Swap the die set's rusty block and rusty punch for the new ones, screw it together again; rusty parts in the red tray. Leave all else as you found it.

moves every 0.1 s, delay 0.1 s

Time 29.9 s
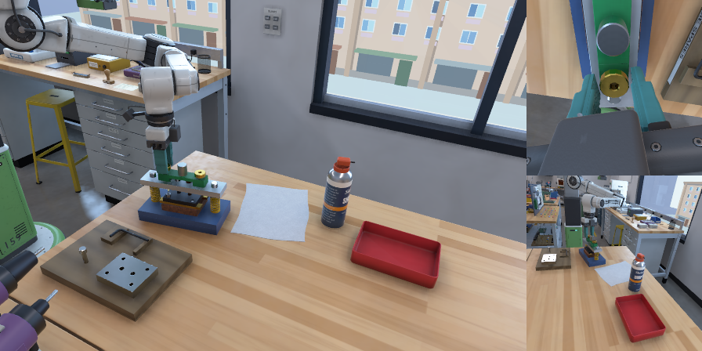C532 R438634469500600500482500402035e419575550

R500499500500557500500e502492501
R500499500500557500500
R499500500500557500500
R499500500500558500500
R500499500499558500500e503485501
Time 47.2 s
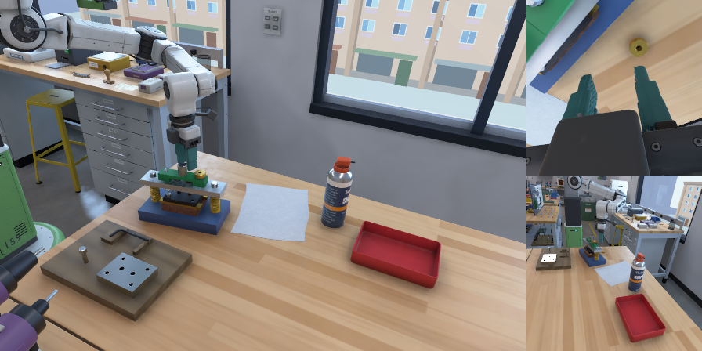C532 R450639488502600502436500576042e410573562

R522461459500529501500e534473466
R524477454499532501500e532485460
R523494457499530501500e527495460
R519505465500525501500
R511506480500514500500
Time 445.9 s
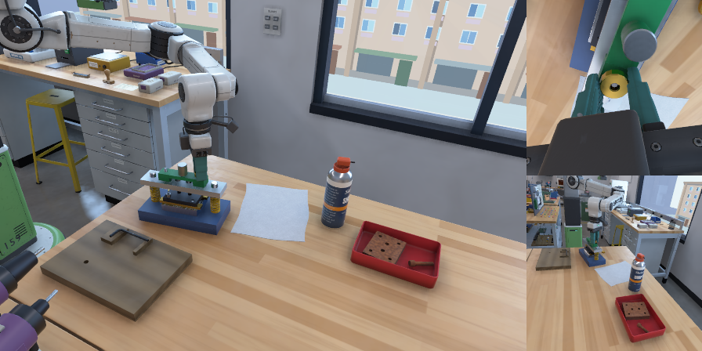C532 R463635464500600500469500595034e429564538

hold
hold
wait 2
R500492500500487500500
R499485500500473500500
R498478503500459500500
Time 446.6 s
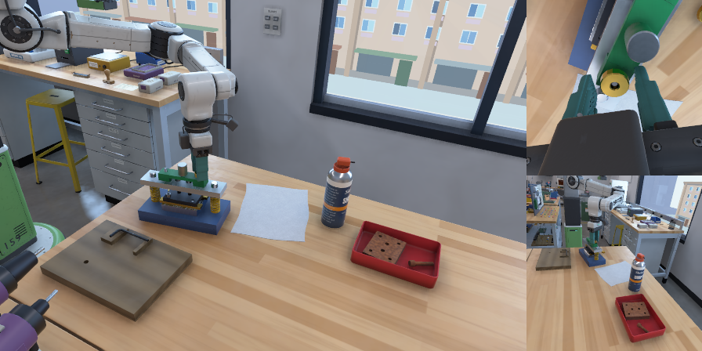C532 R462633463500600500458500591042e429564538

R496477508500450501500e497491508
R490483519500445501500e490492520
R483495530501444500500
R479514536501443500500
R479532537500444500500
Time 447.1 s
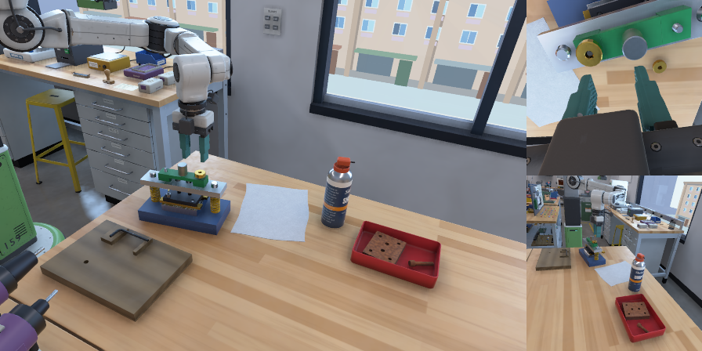C532 R458626473500600500402500521042e425562546

R479544536500445501500e468532530
R479547536500445501500e466533526
R480548535501446500500e463536523
R481546533501449500500e462535520
R485536525500460500500e468527514
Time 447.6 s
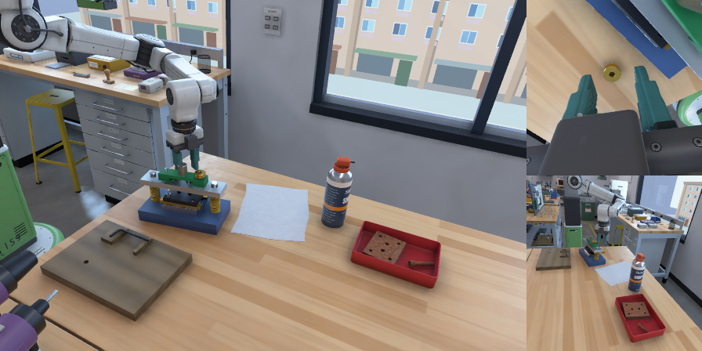C532 R447649492500600500429500430042e408578562

R490525518500472500500
R495512509500485500500
R498504503
hold
hold
R501511501501500500500
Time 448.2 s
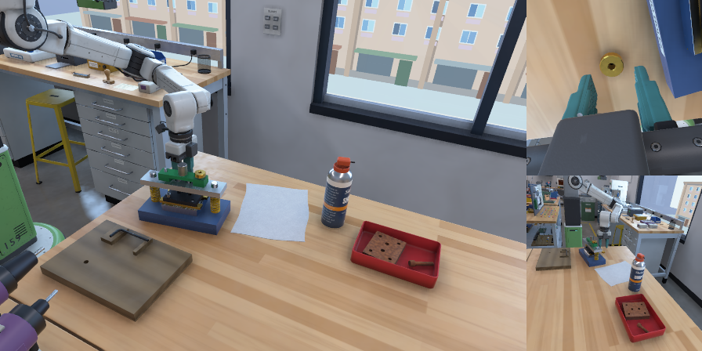C532 R444659498500600500457499410042e398587566

R502521502
R501525501
R500522500
R499514500
hold
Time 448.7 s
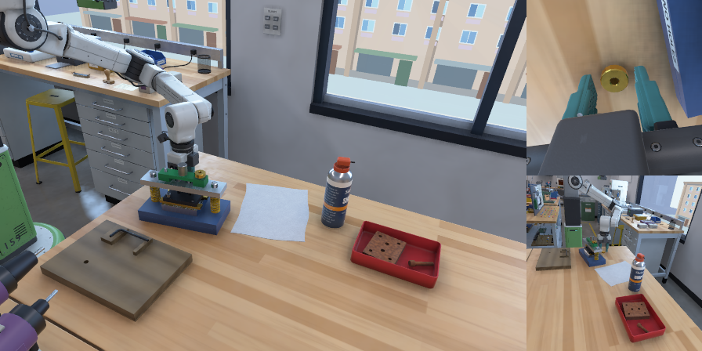C532 R444668499500600500457500410042e397592564

hold
R500499500500500500479
hold
hold
hold
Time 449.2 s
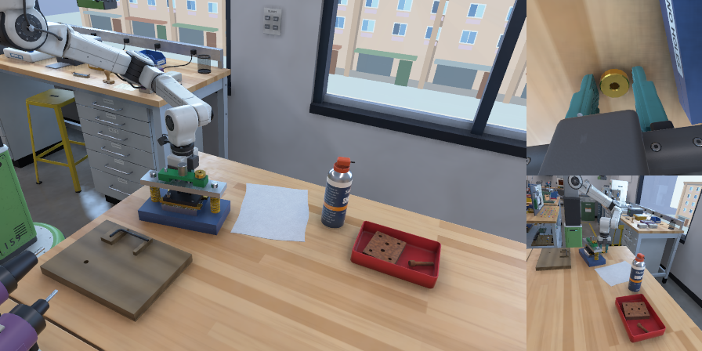C532 R444669499500600500457500410034e396593564

hold
hold
hold
R500500500500500500490
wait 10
R500490499500498500500
R500478497500495500500
R498465491500484500500e506490502
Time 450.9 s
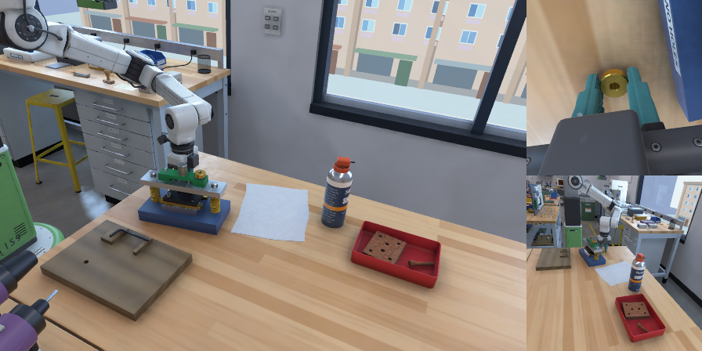C532 R444666499500600500459500409029e397592564

R497458484500472500500e509493498
R496451479501461500500e512497493
R495448475500454500500e515500488
R495447473500450500500e519500484
R495450472500448500500e522501479
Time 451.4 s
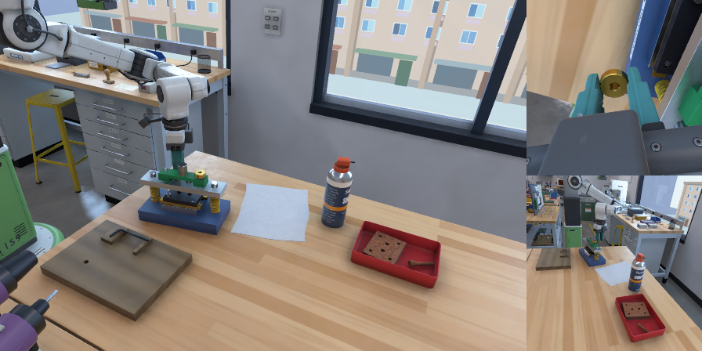C532 R442645490500600500511500401029e402589562

R494464471500447500500e520506476
R494480471500447500500e517509475
R494493472500448500500e520495481
R495499474500451500500e519488487
R496501480500461500500e516486490
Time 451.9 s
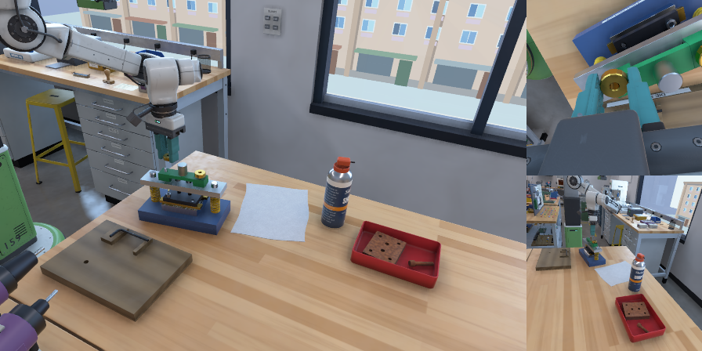C532 R439630474500600501591500458029e412590551

R497502485500472500500e510492492
R498502492500485500500e505496496
hold
hold
hold
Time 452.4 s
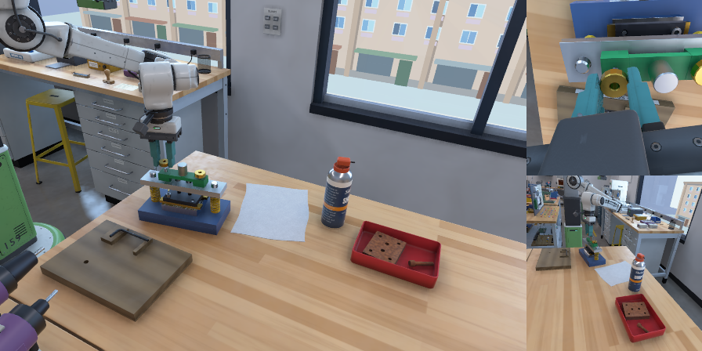C532 R438630469500600501600500491029e417586547

R500500500
R501501500
R501503500499499500500
R500505500
R499506500500500500500
R500505500
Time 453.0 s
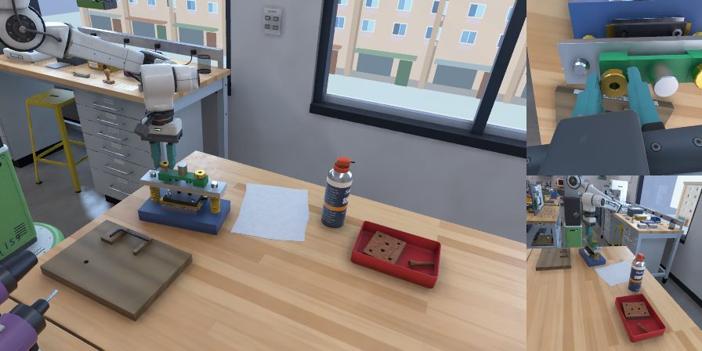C532 R438632469500600500600500492029e416587547

R500504500
hold
R500501500
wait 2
R500501500500525500504
R500501501500550500500e506482505
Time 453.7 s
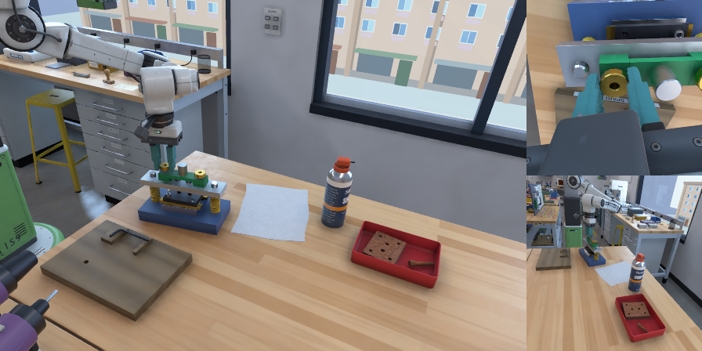C532 R438633469500600500600500492029e415588547

R500501501500561500500
R500501501500562500500e506479505
R501501500500563500500
R501501500500563500500e506481503
R501501500499563500500
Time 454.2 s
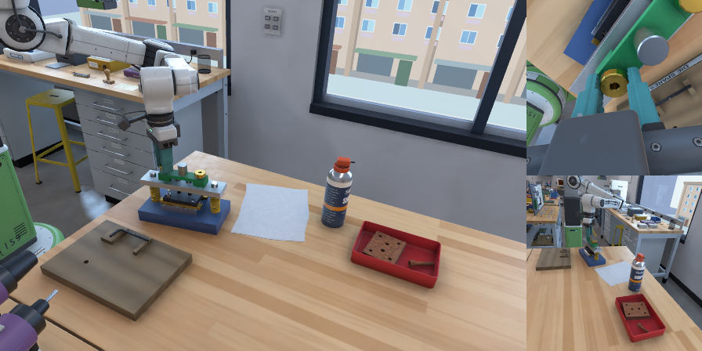C532 R438633469500600500546500411029e418579549

R501501500499563500500e505482501
R501501500500563500500
R501501500499563499500
R501501499499563499500e504484500
R501501499499563500500
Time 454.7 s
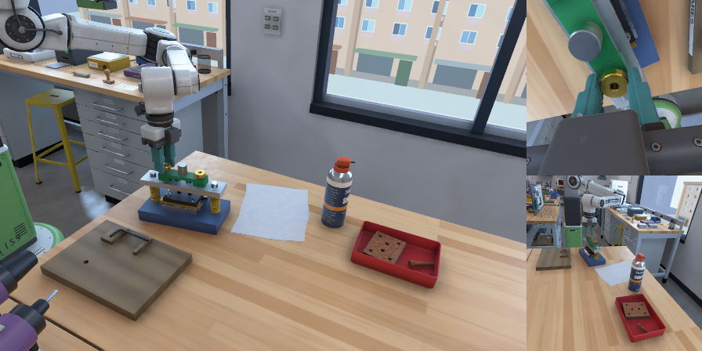C532 R438633470499600500440500420029e421570550

R501501499500563500500
R501501499499562500500e503487500
R500501499499561500500
R500501499499561500500e499503501
R500501499499562500500
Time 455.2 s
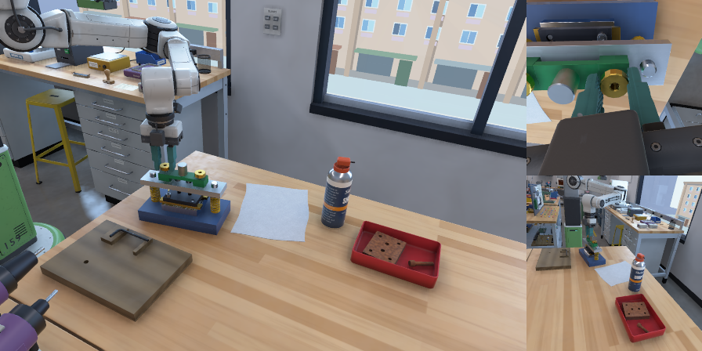C532 R438634470500600500402500518029e423563549

R500501499499562500500
R499501499499561500500e500501499
R499501499499560500500e498506502
R499501499499561500500
R499501499499562500500
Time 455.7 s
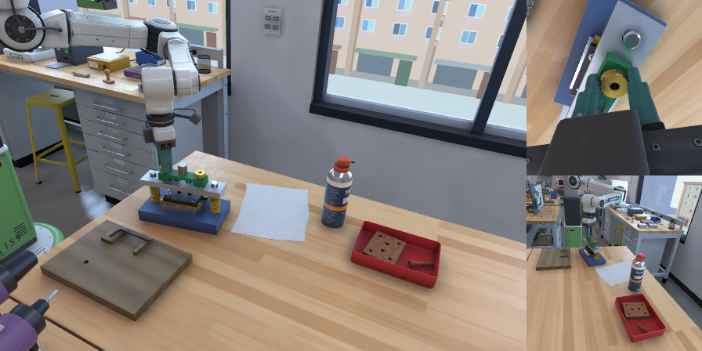C532 R438634470500600500470499596029e423564549

R499501500499561500500e500497500
R499501500499560500510
R499501500499543500507
R499501500500520500500
hold
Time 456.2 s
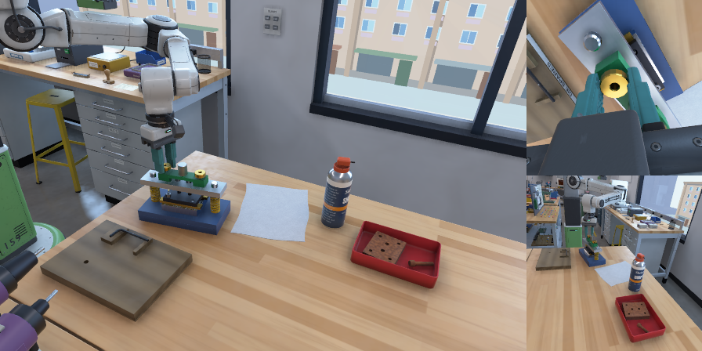C532 R438634469500600500565500576029e423562549

hold
hold
hold
R500500500500482500500
R500500500500458500500
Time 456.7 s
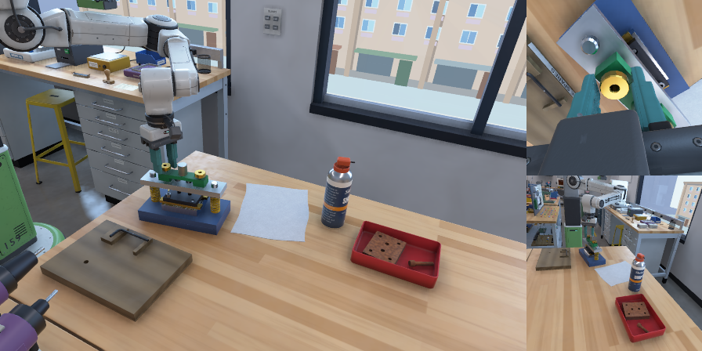C532 R438634469500600500568500573036e423562549

R500500500500443500500
R500500500500440500500e497512501
R500499500500439500500
R500499500500439500500
R500500500500438500500
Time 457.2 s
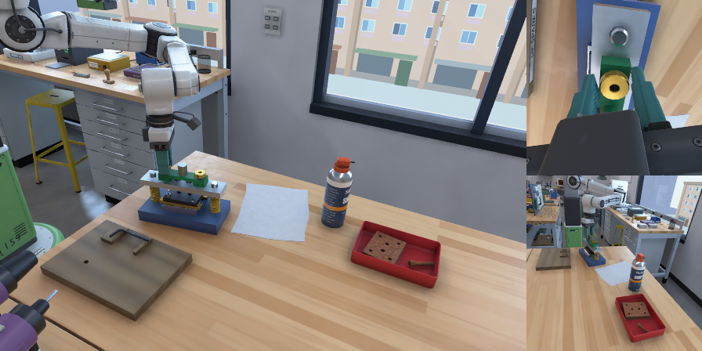C532 R438634469500600500482500598036e422568550

R499500500501438500500e497514499
R499500499501439500500
R500500500501439500500
R500500500500439500500e495515499
R500499500500439500500
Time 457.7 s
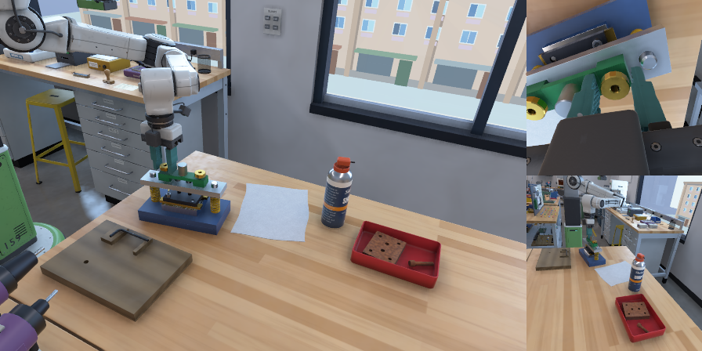C532 R438634469500600500404500528036e419576549

R500499500500439500500
R499500500500439500500
R500500500501439500500e494519496
R500500500501439500500
R500500500500439500500
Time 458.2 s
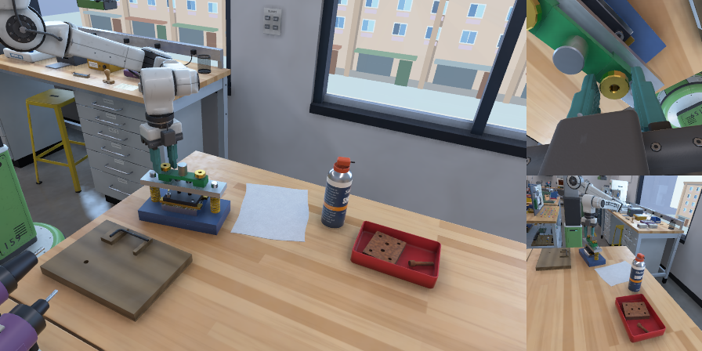C532 R438634469500600500431500427036e416586548

R500500500500439500500e492522494
R500500500500438500500
R500500500501438500500
R499500500500439500500e491522489
R499500500500439500487
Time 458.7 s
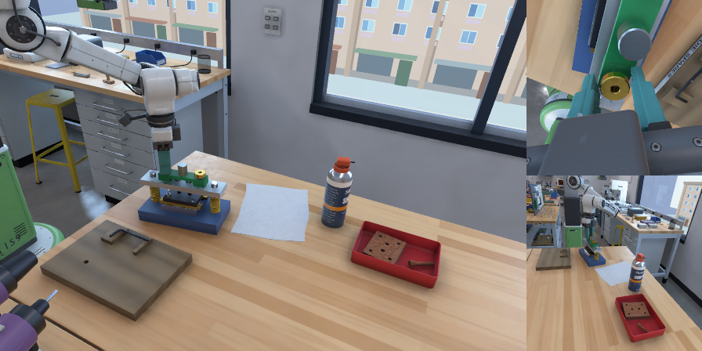C532 R438634469500600500535500406036e411598544

R500499500500439500500e491520488
R500500499500440500500e495512492
R500500500501457500500e499503497
R499500500500480500500
R500500500500495500500
